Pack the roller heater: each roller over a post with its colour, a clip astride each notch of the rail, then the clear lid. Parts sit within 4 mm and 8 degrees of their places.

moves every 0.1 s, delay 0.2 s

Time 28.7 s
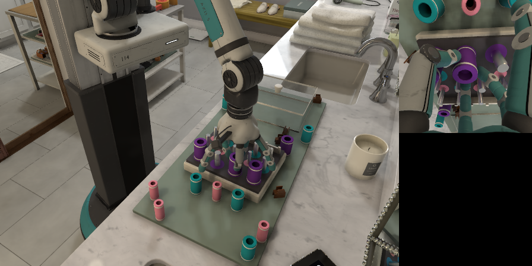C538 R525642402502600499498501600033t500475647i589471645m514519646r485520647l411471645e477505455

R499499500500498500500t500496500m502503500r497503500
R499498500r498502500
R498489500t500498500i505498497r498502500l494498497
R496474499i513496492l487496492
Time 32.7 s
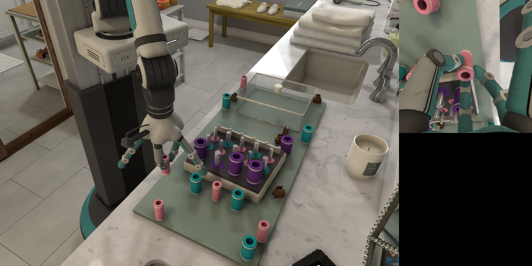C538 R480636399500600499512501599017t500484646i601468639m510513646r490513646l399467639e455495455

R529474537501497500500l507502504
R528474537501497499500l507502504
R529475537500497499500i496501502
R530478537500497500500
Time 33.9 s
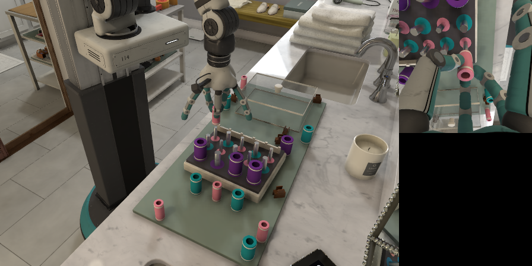C538 R513628438500600500500500600017t500484646i590471645m510513646r490513646l411471645e463486479

hold
hold
hold
R499499499
hold
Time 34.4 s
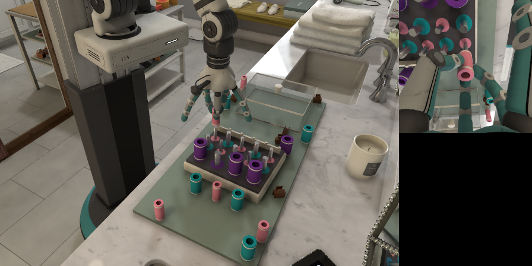C538 R513629438500600500500500600017t500484646i590471645m510513646r490513646l411471645e463487478

hold
R498499500
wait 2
R498503500
R498506501
R498507501
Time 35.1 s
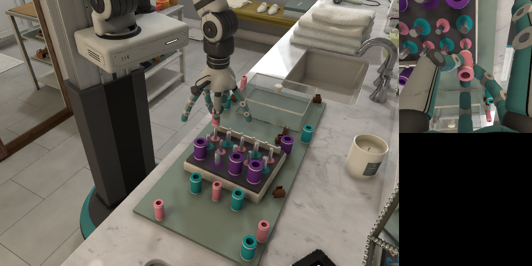C538 R513629437500600500500500600017t500484646i590471645m510513646r490513646l411471645e463487478

R498508501
R499511500
R499514500
R498517500
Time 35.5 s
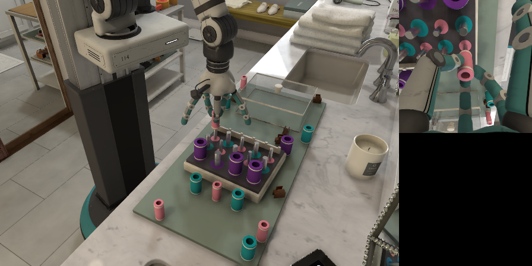C538 R513632438500600500500500600017t500484646i590471645m510513646r490513646l411471645e465488477

R498518500
R499515500
R499509500
R498503500
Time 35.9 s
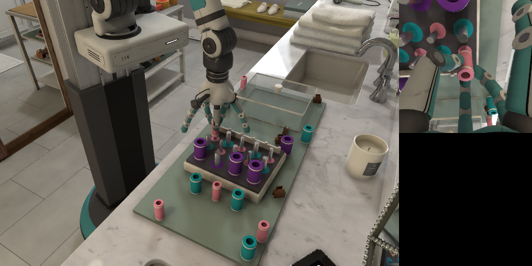C538 R513640438500600500500500600017t500484646i590471645m510513646r490513646l411471645e470491473

hold
hold
hold
R499499500500499500500t500508496m495494496r505495496
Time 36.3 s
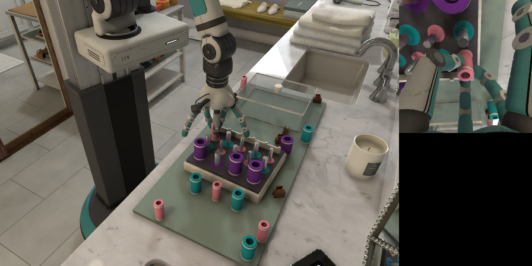C538 R513642438500600500500500600017t500484646i590471645m510513646r490513646l411471645e472492471

Rt500501500m500499500r500499500
R499499500500499500500t500499500m500501500r500501500
R499499500500498500500m500501500
R498500500500498500500t500499499m500501499r500501499
Rm501501499r499501499
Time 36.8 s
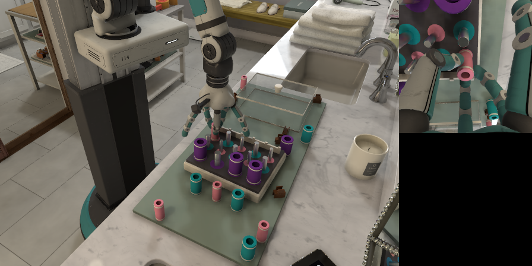C538 R513642438500600500499500600020t500482647i590471645m511514647r489514647l411471645e472492471

R499499500500499500500t500496499m503503499r497503499
R499495501500498500500t500496500r497504500
R499480501i505498497m502503500l494498497
R500465504t500498501i513496492m501503501l487496492
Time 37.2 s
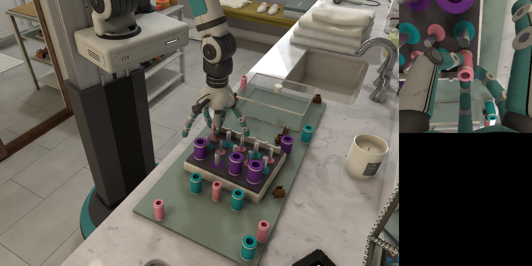C538 R513642438500600500497500600023t500481646i590471645m512515646r488515646l411471645e472492471

R505464519499499499500t500498501i517494489m501503501r499502501l484495489
R510473535498498499500i515495490r500501500l485495489
R514488546497497500500i511496492m501501500r500501500l488496491
R516500550497497500500i507498494l492497494
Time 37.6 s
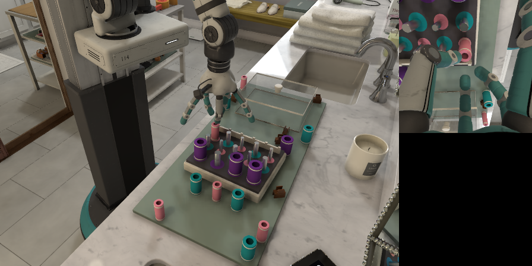C538 R515629443501600499495501600031t500477647i603467637m514519647r486519647l398467638e463485483

R517504551497497499500
R516504551498497499500l498500498
R516504551498497499500i503499497l499500499
R516504552497497499500
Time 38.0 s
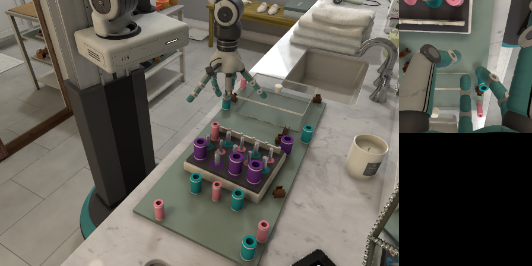C538 R522629463501600494491507599032t500476647i610464631m514520647r486519647l388463630e464484490

R517504552497497499500
R517505551498497499500
R516505551498498499500
R516504551498498499500
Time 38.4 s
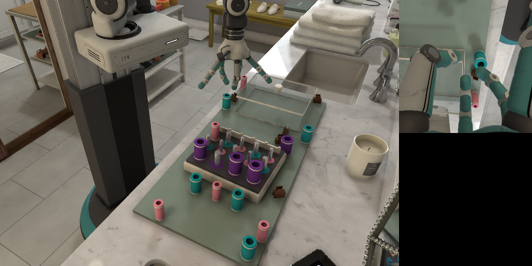C538 R531631488502599488485512598032t500476647i611464631m514520647r486520647l387463629e471486500

R516504551498497499500
R516505551498497500500
R516509550498497500500
R515513545498497499500
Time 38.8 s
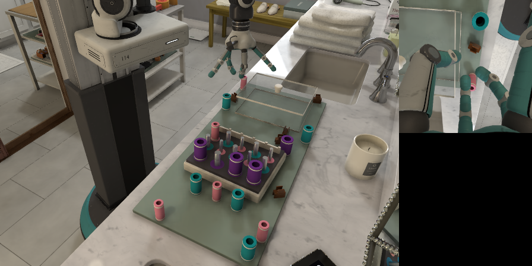C538 R538633508503599484482516597032t500476647i611464631m514520647r486520647l387463629e476489508

R509519530499498499500
R504521514
R501514503500500500500
R499504500
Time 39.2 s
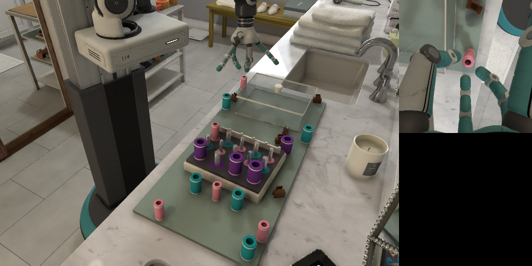C538 R544640528504598480479520596033t500476647i611464631m514520647r486520647l387463629e486497520

hold
hold
R499507500500498500500
R500515500500497500500
